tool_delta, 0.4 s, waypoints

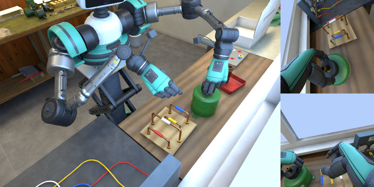R 105 447 485, 65 71 25, 36 0 -93, 17, tips 15 24 124, 15 70 125, 6 44 74, -10 40 66, -21 39 59. L 269 546 594, 12 97 23, 39 -26 88, 53, tips 16 -12 125, 23 -80 125, 6 -79 125, -10 -43 56, -22 -42 51. Base. Camera 1544, -4 69 72, 100 6 0

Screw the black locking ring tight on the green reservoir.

R500500500500500499499t500500500i500500500m500500500r500500500l500500500 L502499499501474600484t501473495i499512498m501512497r500500500l501501501 B500500500
